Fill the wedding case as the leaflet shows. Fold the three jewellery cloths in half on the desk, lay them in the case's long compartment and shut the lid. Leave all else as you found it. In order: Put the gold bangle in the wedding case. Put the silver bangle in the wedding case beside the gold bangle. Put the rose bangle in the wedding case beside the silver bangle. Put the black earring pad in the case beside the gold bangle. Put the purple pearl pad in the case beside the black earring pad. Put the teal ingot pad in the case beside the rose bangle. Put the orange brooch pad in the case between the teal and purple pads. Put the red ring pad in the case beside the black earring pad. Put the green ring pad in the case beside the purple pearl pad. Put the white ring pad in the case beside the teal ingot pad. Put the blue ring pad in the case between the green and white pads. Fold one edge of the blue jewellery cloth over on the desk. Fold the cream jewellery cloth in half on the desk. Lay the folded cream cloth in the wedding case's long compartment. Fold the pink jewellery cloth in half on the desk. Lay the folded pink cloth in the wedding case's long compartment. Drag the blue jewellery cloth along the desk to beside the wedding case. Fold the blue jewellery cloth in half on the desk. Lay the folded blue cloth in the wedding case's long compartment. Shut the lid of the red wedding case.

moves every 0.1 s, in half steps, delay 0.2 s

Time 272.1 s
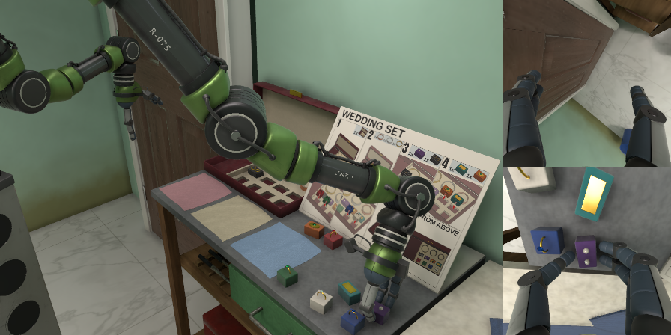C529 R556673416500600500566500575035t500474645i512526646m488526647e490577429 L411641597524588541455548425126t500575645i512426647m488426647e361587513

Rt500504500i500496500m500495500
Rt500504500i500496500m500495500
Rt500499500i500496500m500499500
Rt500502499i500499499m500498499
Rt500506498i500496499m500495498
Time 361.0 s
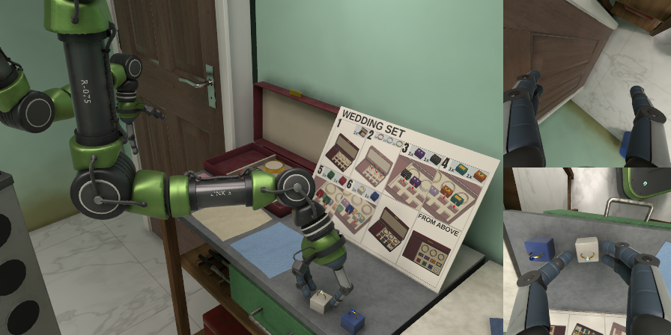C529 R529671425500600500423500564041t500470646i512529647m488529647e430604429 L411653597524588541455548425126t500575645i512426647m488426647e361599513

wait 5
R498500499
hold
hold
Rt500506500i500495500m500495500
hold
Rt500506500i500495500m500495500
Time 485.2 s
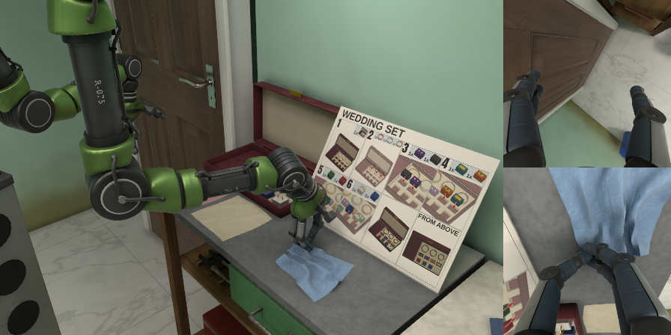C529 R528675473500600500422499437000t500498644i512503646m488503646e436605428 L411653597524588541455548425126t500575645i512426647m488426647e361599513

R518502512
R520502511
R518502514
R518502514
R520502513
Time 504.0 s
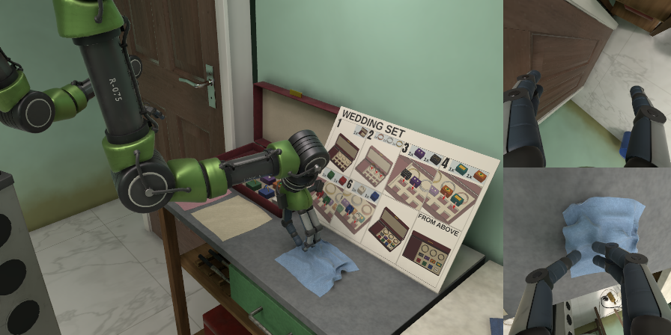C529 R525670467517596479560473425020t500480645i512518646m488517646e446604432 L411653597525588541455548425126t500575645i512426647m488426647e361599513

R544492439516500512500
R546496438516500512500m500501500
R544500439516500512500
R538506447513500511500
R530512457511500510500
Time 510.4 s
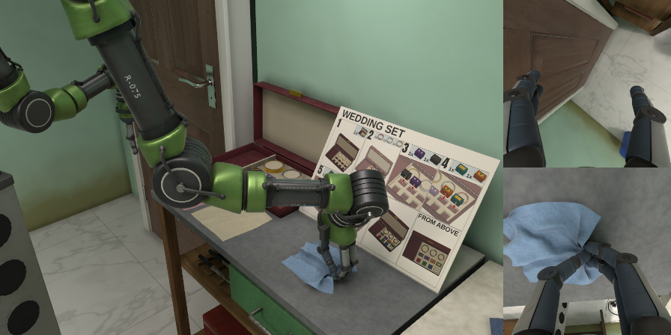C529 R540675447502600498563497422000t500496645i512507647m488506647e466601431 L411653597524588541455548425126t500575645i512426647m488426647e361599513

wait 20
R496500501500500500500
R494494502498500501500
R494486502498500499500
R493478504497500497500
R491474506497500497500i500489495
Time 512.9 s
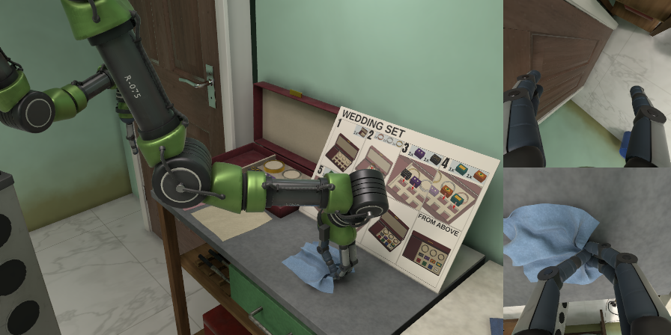C529 R540675447502600498563497422000t500497645i512506647m488506647e465601431 L411653597524588541455548425126t500575645i512426647m488426647e361599513

R490474509495500497500
R489476513495500495500
R488478516495500495500
R486480518495500495500
R486482516495500495500
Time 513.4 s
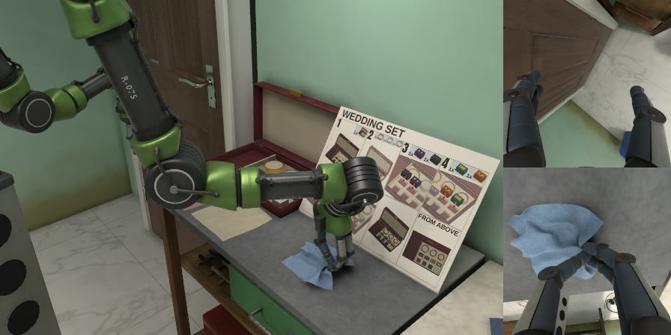C529 R538670449504600494563493422000t500498644i512503646m488505647e462602431 L411653597524588541455548425126t500575645i512426647m488426647e361599513

R487486514
R492488508497500497500
R495494503
R496496501
hold
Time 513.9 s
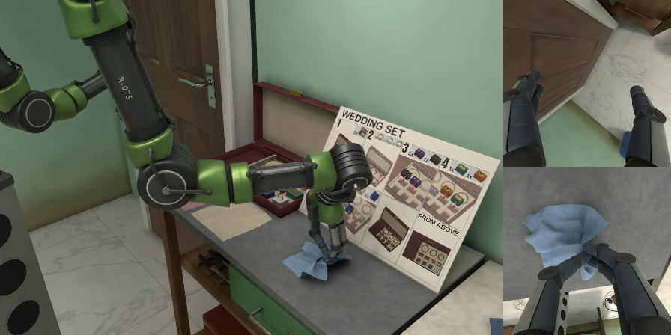C529 R536667452507599491562488423000t500498644i512503646m488505647e458603432 L411653597524588541455548425126t500575645i512426647m488426647e361599513

hold
hold
hold
hold
hold
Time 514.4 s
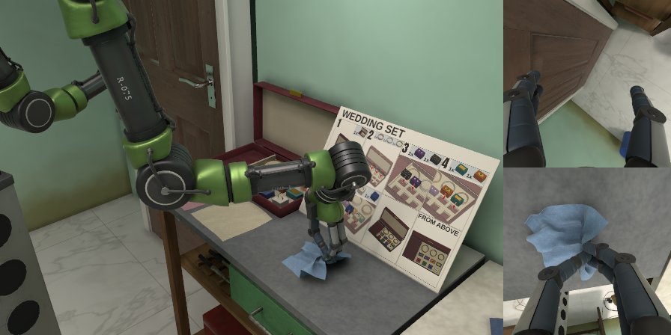C529 R536666453508599490562488423000t500498644i512503646m488505647e457603432 L411653597524588541455548425126t500575645i512426647m488426647e361599513

R496498501498500499500
R493498506495500497500
R487498514492500494500
R481496522489500490500
R475496525487500489500
R474496527487500489500
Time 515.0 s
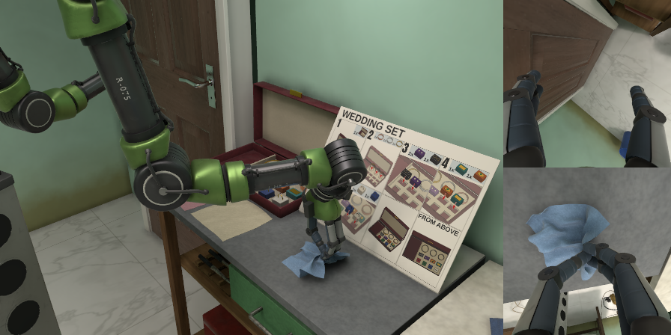C529 R535666454510599487562484423000t500498644i512503646m488505647e456603432 L411653597524588541455548425126t500575645i512426647m488426647e361599513

R476500527486500487500
R476502527486500487500
R475508525486500487500
R477510524487500489500
R479514524487500489500
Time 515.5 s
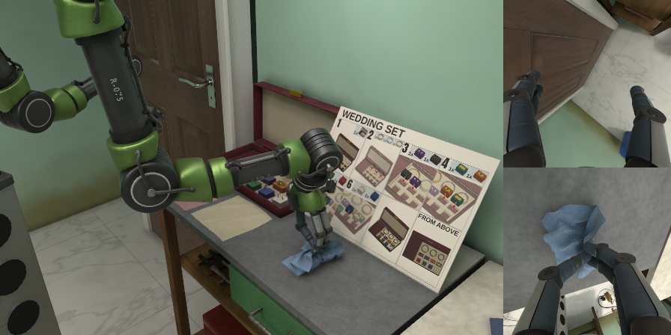C529 R530666460519595476560470426000t500498644i512503646m488505647e449604432 L411653597524588541455548425126t500575645i512426647m488426647e361599513

R481516523487500489500
R481518522489500488500
R480518520489500490500
R485514514492500492500
R490510511495500495500
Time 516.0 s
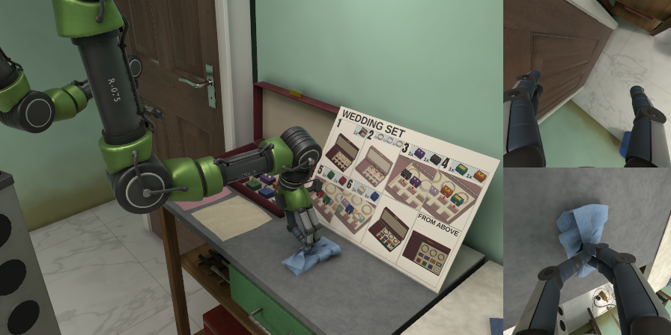C529 R526670465527590467556457429000t500498644i512503646m488505647e445604432 L411653597524588541455548425126t500575645i512426647m488426647e361599513

R493504506497500497500
hold
hold
hold
hold
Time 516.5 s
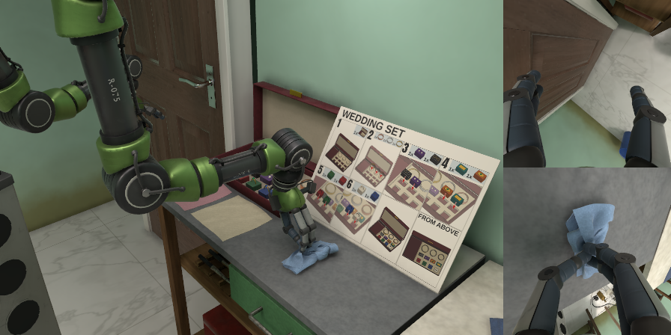C529 R524672467529588463555453431000t500498644i512503646m488505647e443605432 L411653597524588541455548425126t500575645i512426647m488426647e361599513

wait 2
R499498498m500488494
Rt500506496i500496497m500494496
R499496498t500493500i500507500m500504499
Rt500484502i500514501m500512500
R498494499t500483502i500513501m500513501
R498494499t500489501m500509501
R496492501501500502500m500504500
R495492503503500503500
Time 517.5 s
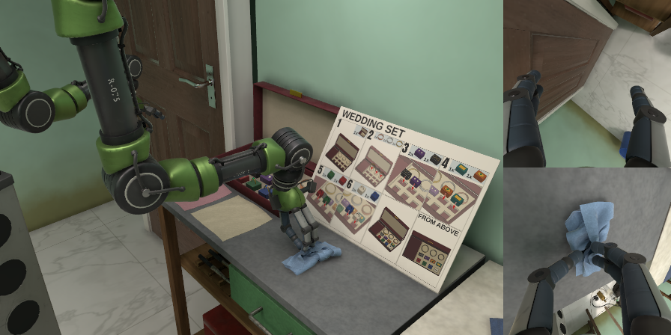C529 R524671467529588463555453431016t500483645i512515647m488516647e443605432 L411653597524588541455548425126t500575645i512426647m488426647e361599513

R494486508505500505500
R490482511508500506500
R494476508513500509500
R496474501516500512500
R502470493519500516500
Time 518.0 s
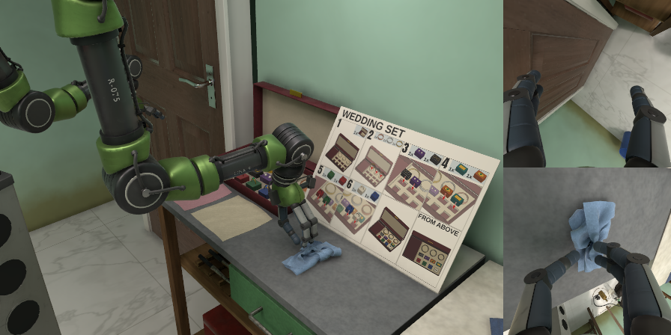C529 R523668469527590466557457430020t500481645i512518647m488518647e443605432 L411653597524588541455548425126t500575645i512426647m488426647e361599513

R507470488521500515500
R511470485521500515500
R511472485519500516500
R507478488514500513500
R504486491511500510500
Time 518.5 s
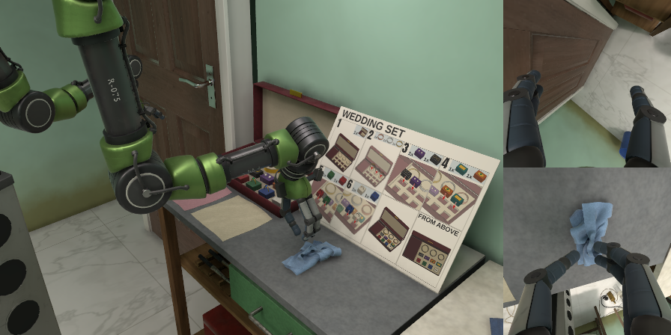C529 R524662467516597480560475424020t500481645i512518647m488518647e445604432 L411653597525588541455548425126t500575645i512426647m488426647e361599513

R500492494
hold
hold
hold
R497502495t500504500i500496500m500496500
R495508489502500501500i500495500m500495500
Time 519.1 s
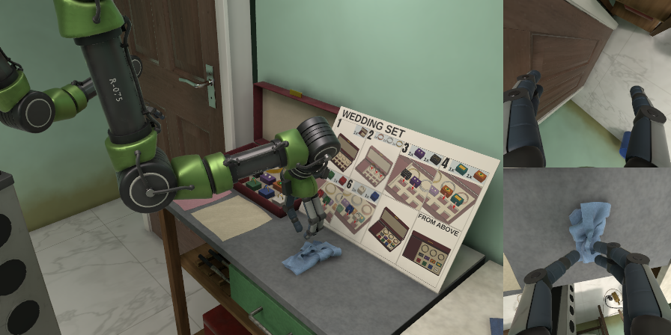C529 R525660466511599487562483423020t500481645i512518647m488518647e448604432 L411653597524588541455548425126t500575645i512426647m488426647e361599513

R490516476505502505500t500505500i500495500m500495500
R485522467510502508500t500505500i500495500m500495500
R483528457513502509500t500505500i500495500m500495500
R482534453513502511500t500505500i500495500m500495500
R483538457511502510500t500505500i500495500m500495500
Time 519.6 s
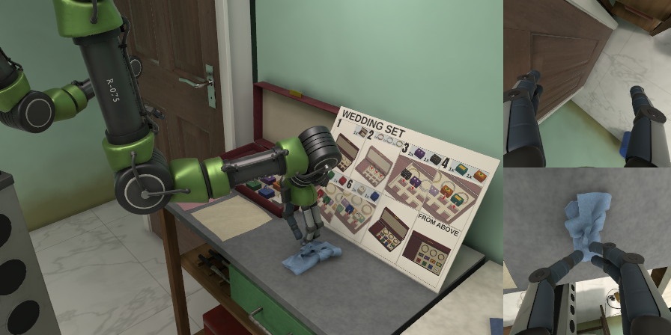C529 R523663462507599490562488422008t500487645i512512647m488512647e447604431 L411653597524588541455548425126t500575645i512426647m488426647e361599513

R486538469508500506500t500505500i500495500m500495500
R491532482t500501500i500499500m500499500
R496522491t500504498i500496498m500496498
R497512497t500509495i500492496m500492496
Rt500514493i500488495m500488495
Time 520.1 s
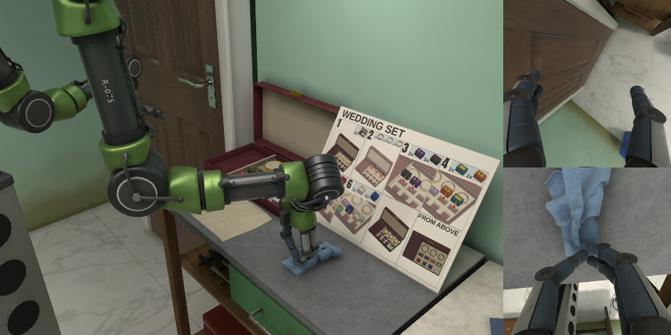C529 R520671455502600497562496421000t500493645i512506647m488506647e445604430 L411653597524588541455548425126t500575645i512426647m488426647e361599513

R498500499m500490496
Ri500491496
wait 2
R498504499
R498508499
R499512498
R500512500
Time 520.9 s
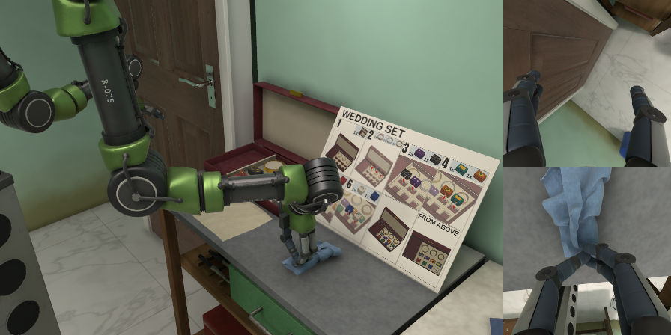C529 R520672455502600497562496421000t500497643i512502645m488502645e445604430 L411653597524588541455548425126t500575645i512426647m488426647e361599513

R500512500
R498512499
R498510499
hold
R498498499
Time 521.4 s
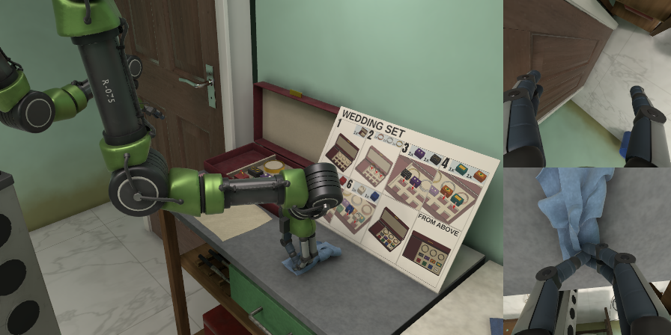C529 R520675455502600497562496421000t500497643i512502645m488502645e446604430 L411653597524588541455548425126t500575645i512426647m488426647e361599513

hold
hold
hold
hold
hold
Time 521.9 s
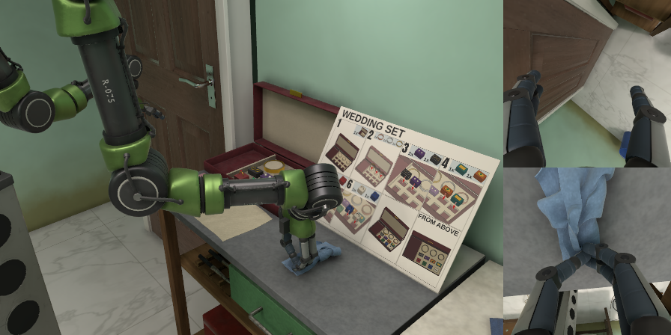C529 R520675455502600497562496421000t500497643i512502645m488502645e446604430 L411653597524588541455548425126t500575645i512426647m488426647e361599513

hold
R494500500
R490500501
R484502502
R478502504
R474500505
R472500505
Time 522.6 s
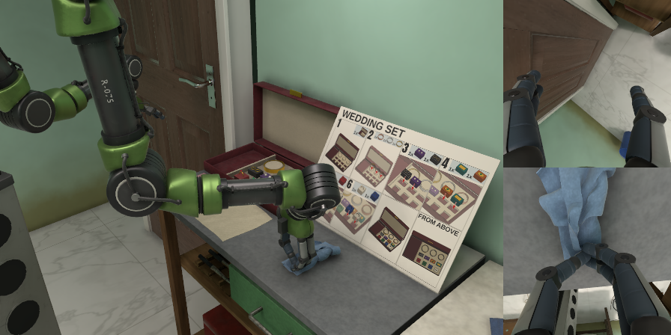C529 R519676455502600497562496421000t500497643i512502645m488502645e444604430 L411653597524588541455548425126t500575645i512426647m488426647e361599513

R472502505
R472502505
R472502505
R474502505
R480502503
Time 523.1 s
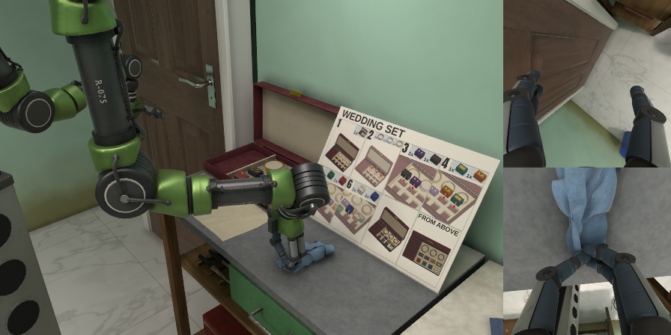C529 R514676456502600497562496421000t500497643i512502645m488502645e439605429 L411653597524588541455548425126t500575645i512426647m488426647e361599513

R484502502
hold
hold
hold
hold
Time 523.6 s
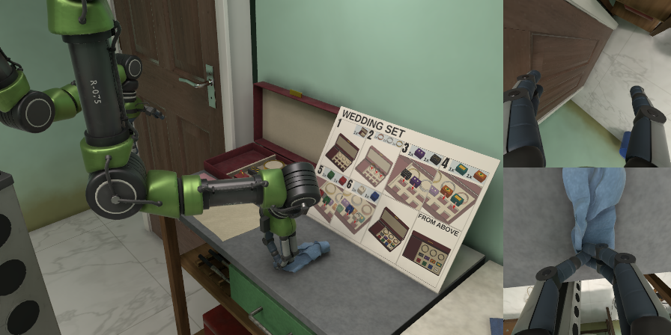C529 R510676457503600497562496421000t500497643i512502645m488502645e436605429 L411653597525588541455548425126t500575645i512426647m488426647e361599513

R498494499 L502500493500498500500t500498500i500502500m500502500
R498486499t500506496i500495497m500495497 L507500486498496501500t500490500i500510500m500510500
R499470498t500496500i500505500m500505500 L514500474496492499500t500488500i500512500m500512500
R500456500t500486502i500514501m500514501 L521502461496488499500t500489500i500511500m500511500
R502446508t500484503i500516502m500516502 L531504444493482498500t500489500i500511500m500511500
R501444518t500488502 L538506430491478498500t500489500i500511500m500511500
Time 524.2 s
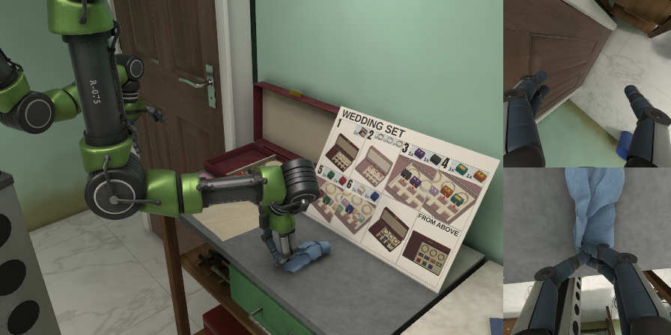C529 R510673457502600497562496421000t500495643i512505645m488505645e435605429 L413653594523588540457547423110t500564646i512437647m488437647e361599512

R502454539 L545508420489476497500t500489500i500511500m500511500
R500468556499500502500i500502500m500502500 L552508414489474497500t500489500i500511500m500511500
R498482573 L553508410487472497500t500489500i500511500m500511500
R498490581499500502500 L554508407487470497500t500489500i500511500m500511500
R497492583499500502500 L552508408487470497500t500489500i500512500m500512500
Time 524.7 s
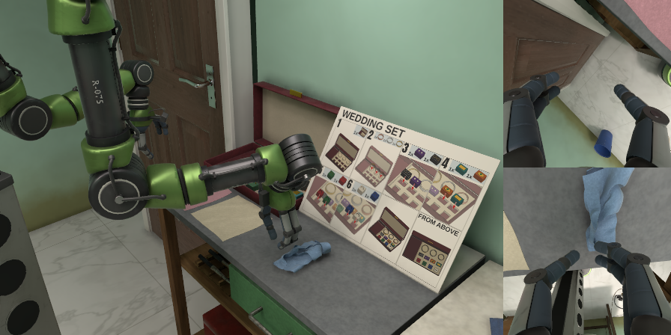C529 R510663465502600496562496421022t500480646i512519647m488519647e436605429 L422655578517591538473542413077t500548646i512453647m488453647e362601507

R499492585 L552508408487470497500t500488500i500512500m500512500
R497494585501500504500 L551508408487470497500t500488500i500512500m500512500
R497494585501502504500 L550506406484470496500t500488500i500513500m500513500
R495494584 L550506406484468496500t500491500i500509500m500509500
R493496583499500502500 L550506406484466496500t500490497i500507498m500507498
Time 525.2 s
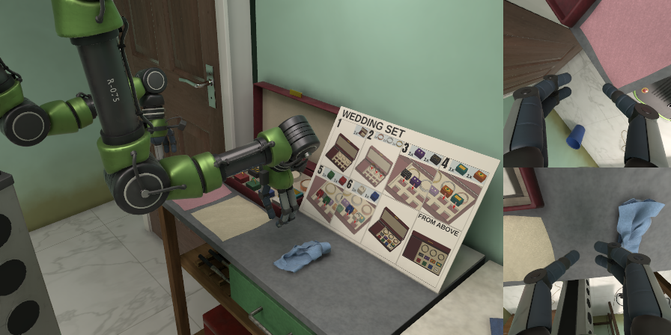C529 R510662484499600494562496421022t500480646i512519647m488519647e444604432 L434657558510594533495533406042t500530646i512471647m488471647e363602502

R486498580 L548506407484464496500t500496500i500504500m500504500
R476500576 L548504407483462496500t500492497i500507498m500507498
R465504571 L548504405483462496500t500484494i500513496m500513496
R456508569 L548504405483462496500t500498500i500502500m500502500
R451510566 L546504405484464496500t500506503i500496502m500496502
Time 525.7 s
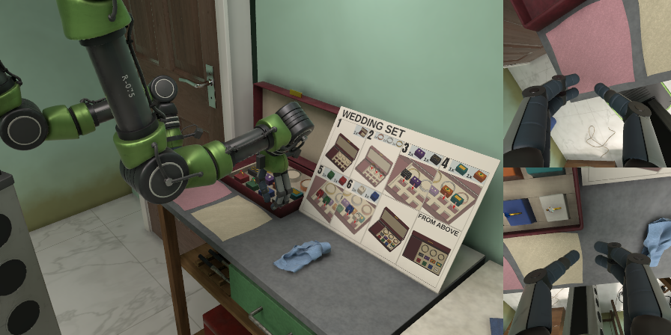C529 R508661502498600493562496421022t500480646i512519647m488519647e451604438 L446659537505597523522522405018t500517644i512482646m488482646e364602498

R448512563 L546506407484464496500
R453510556 L548508407484466496500i500497501m500497501
R461508547 L551510410486468495500
R472506534 L551514417489474497500
R481504522 L549516425491478496500
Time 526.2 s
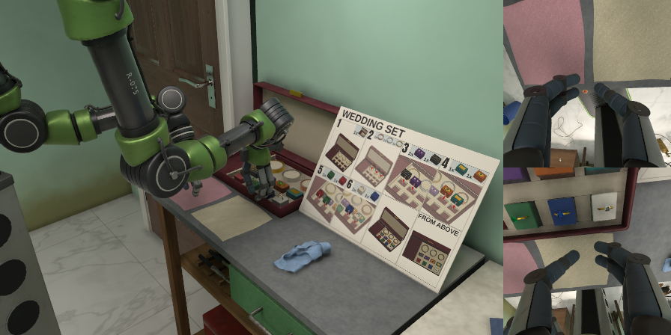C529 R497664516498600493562496421022t500480646i512519647m488519647e451603442 L457660516501599513548511413021t500520645i512481646m488481646e366602494

L542516438493484498500
L534512450493488498500
R496498499 L524508465495492497500
L513504478
L505502488
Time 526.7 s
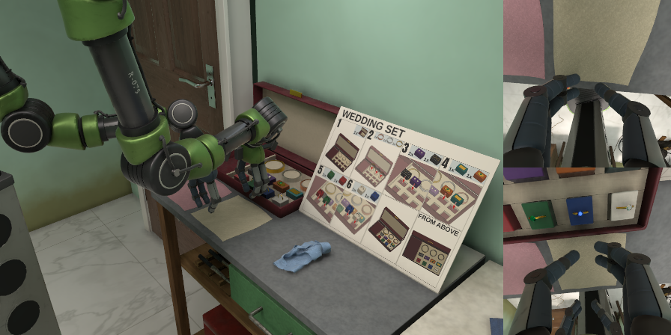C529 R495665520498600494562496421022t500480646i512519647m488519647e451603443 L467664501501600507560505420021t500520645i512481646m488481646e371601492

hold
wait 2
R498504499500502500500 L498504501
R497510497500504500500 L496512501500502500500
R498522492500506500500 L496522501500506500500
R497530490500508500500 L497530503500508500500
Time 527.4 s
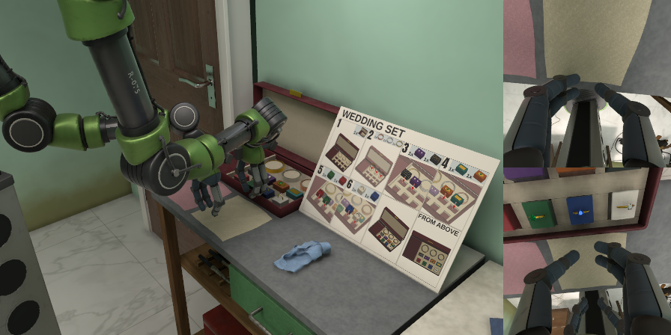C529 R494665520498600494561496421022t500480646i512519647m488519647e451603443 L468665499502600506561504421021t500520645i512481646m488481646e372600492

R497536490 L499536502
R497536495500504500500 L498536501500504500500
R497530497 L498530501
R498522499 L498522499
L498512499
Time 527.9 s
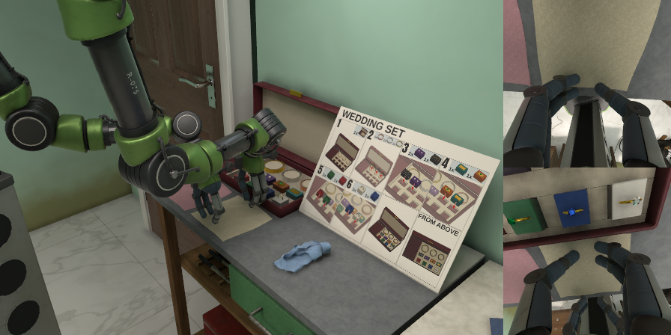C529 R494672518497600494558496419022t500480646i512519647m488519647e450603442 L468671500502600506558504419021t500520645i512481646m488481646e374600492

hold
hold
hold
R498500499 L498500501
L498502501
R498502499 L498504501
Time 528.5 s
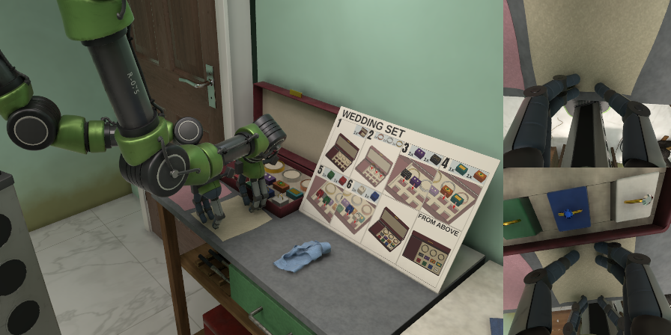C529 R494675518497600494558496418022t500480646i512519647m488519647e450603442 L468674500502600506557504418021t500520645i512481646m488481646e374600493

R498504499
L498504499
R498504499 L498504499
L498506501
hold
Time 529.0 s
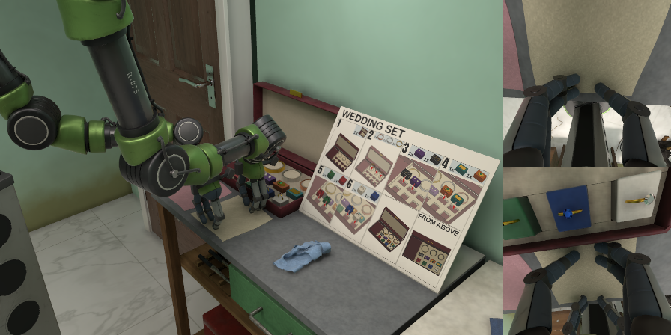C529 R494675518497600494558497418021t500480645i512519647m488519647e450603442 L468675500502600506557504418021t500520645i512481646m488481646e375599493

L496504501
Rt500499501 Lt500502501
hold
Rt500498501
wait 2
R499502498500500500500 L498504501500500500500t500502501
R499502498502500501500 L498504501499500498500
Rt500497501 L496504501497500497500
R499502498502502501500 L496504501497500497500
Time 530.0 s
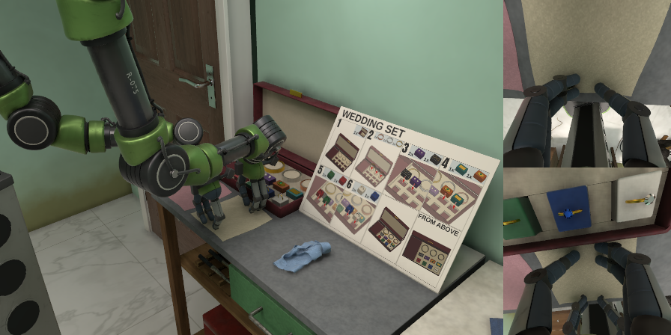C529 R494675518497600494558497418021t500481645i512519647m488519647e451603442 L468675500502600505557503418021t500519645i512481646m488481646e375599493

R498502499502502501500
R498502499502500501500
L498504499500500500500
Lt500502501m500499501
hold
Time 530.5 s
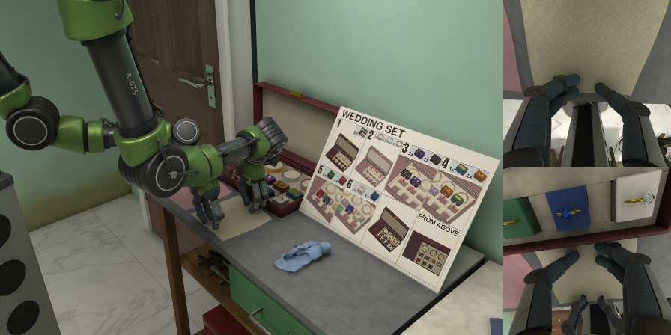C529 R494675518496600497557500418022t500480646i512519646m488519647e450603442 L468675500504600503557500418021t500520646i512481646m488482646e374600493

Lt500503501
hold
Lm500498500
Rt500505500i500495500m500495500 Lt500495500i500505500m500505500
L498502499
Rt500506500m500495500 Lt500494500i500505500
Rt500506500i500499500m500494500 L498504501t500494500i500505500m500506500
Rt500506500m500495500 Lt500494500i500505500
Rt500506500m500494500 L498504499t500494499i500505500m500501499
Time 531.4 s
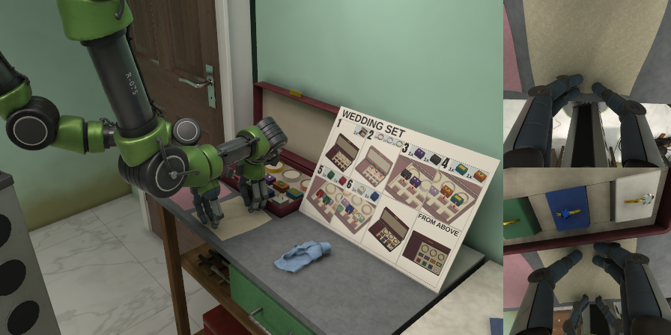C529 R494675518496600497557500418014t500485646i512518647m488514647e450603442 L468675500504600503557500418013t500515646i512486647m488483647e374600493

Rt500507500i500499500m500494500 Lt500494499i500505500m500501499
Rt500507500m500494500 Lt500494500i500505500
Rt500505499m500494499 L498502499t500495500i500505500
Rt500501499m500494500 L498502499t500495500i500505500m500501500
R499502496t500507497i500496499m500497499 Lt500495500i500505500
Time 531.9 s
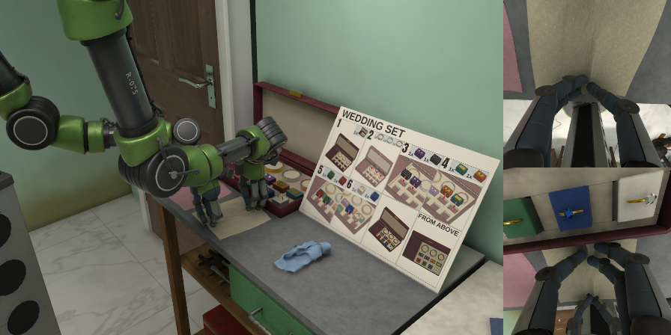C529 R494675518496600497557500418003t500492647i512518647m488506647e450603442 L468675500504600503557500418002t500507646i512493647m488483647e374600493

Rt500512494i500492497m500493496 L496504501t500495497i500503498m500503499
R499502498t500517492i500488496m500490494 Lt500489495i500508496m500508498
Rm500489494 Lt500484492i500513494m500512496
R498500501 Lt500485492i500513494m500511496
R498502499t500511494
